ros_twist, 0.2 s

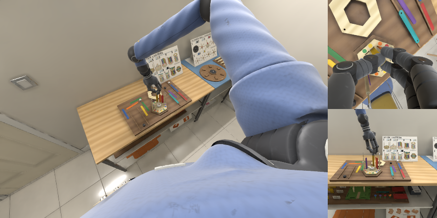R 769 -196 181, -2 -29 -96, -45 -85 26, 0, tips 0 -6 176, 15 6 177, -15 7 178. Base. Head -20 55. Camera 126 -30 885, 53 -19 -82, -34 -94 0

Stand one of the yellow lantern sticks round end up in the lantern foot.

twist: {linear: {x: 0.009, y: 0.004, z: -0.017}, angular: {x: -0.02, y: 0.02, z: 0.09}}
gripper: {position: 0.000}
thumb: {thumb_x: 0.000, thumb_y: 0.000, thumb_z: 0.000}
index: {index_x: 0.000, index_y: 0.000, index_z: 0.000}
middle: {middle_x: 0.000, middle_y: 0.000, middle_z: 0.000}
cmd_vel: {linear: {x: 0.000, y: 0.000}, angular: {z: 0.00}}
head: {pan: 0.00, tilt: 0.00}
